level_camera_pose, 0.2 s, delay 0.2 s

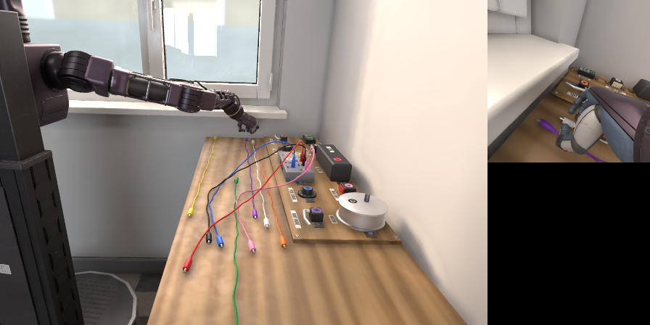R 31 372 1341, 0 90 43, 100 -1 3, 11, tips 15 23 90, 14 56 91, 6 36 63, -8 34 55, -18 33 50. Base. Camera 420, 1 36 93, 100 -3 0
R508593585500590543600499503011t500500500i500500500m500500500r500500500l500500500 B500500500

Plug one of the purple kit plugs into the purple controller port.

R507595586499590544600500502012t499499500m500500499
